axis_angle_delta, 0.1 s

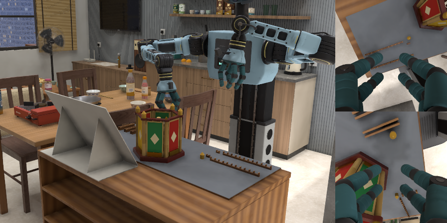R 359 -167 163, 6 20 -98, -94 33 1, 29, tips 18 -22 131, 19 23 131, -19 22 131, -19 -23 131. L 408 186 334, 16 -6 -98, -35 -94 0, 24, tips 19 20 131, 19 -20 131, -19 -20 131, -19 20 131. Base. Camera 1582 962 590, -71 -66 -25, -68 73 2

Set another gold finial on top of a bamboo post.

right position: -1.2 -1.1 -6.4; rotation: 0.21 -0.07 0.97 6.7; gripper: 2.9; thumb: 0.0 0.0 0.0; index: 0.0 -0.1 0.0; middle: 0.0 0.0 0.0; ring: 0.0 0.0 0.0
left position: 0.0 0.0 0.0; gripper: 2.4; thumb: 0.0 -0.1 0.0; index: 0.0 0.0 0.0; ring: 0.0 0.0 0.0
base: 0.0 0.0 0.0
